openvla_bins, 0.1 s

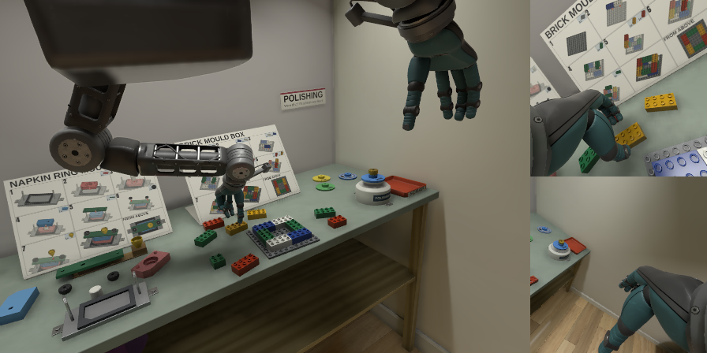R 267 -95 445, 9 94 32, 86 -24 45, 96, tips 15 -12 123, 21 106 124, 4 106 125, -13 107 122. L -94 123 859, 10 94 31, 59 20 -78, 46, tips 14 -16 124, 24 -77 125, 6 -77 125, -10 -41 66. Base. Camera 430, -9 -94 -32

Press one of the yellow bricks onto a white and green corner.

128 128 128 128 128 128 255 128 128 128 128 128 128 128 128 128 128 128 128 128 128 128 128 128 128 122 128 128 128 128 128 128 128 128 128 128 128 128 128 128 128
